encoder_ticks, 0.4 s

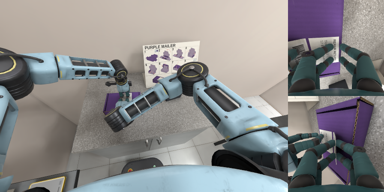R joints 87 2 -111 107 -142 93 120, 450 47 85, 73 -8 -68, -68 7 -73, 0, tips 19 -8 130, 19 5 130, -19 5 130, -19 -7 130. L joints 108 12 -125 84 -78 56 61, 540 40 86, 20 -2 -98, 97 -10 20, 12, tips 19 15 131, 19 -13 130, -19 -13 130, -19 15 131. Torso joints 747. Base. Camera 127 -11 570, 60 -10 -79, -16 -99 0
3039,2066,784,3260,435,3103,3412,0,19,-8,130,19,5,130,-19,5,130,-19,-7,130,3275,2184,623,3002,1156,2687,2737,12,19,15,131,19,-13,130,-19,-13,130,-19,15,131,747,0,0,2048

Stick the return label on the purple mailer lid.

3039,2068,785,3256,437,3097,3407,0,19,-2,127,19,-3,127,-19,-4,125,-19,4,125,3258,2177,618,2988,1150,2677,2735,18,19,15,131,19,-19,133,-19,-19,133,-19,15,131,746,0,0,2048
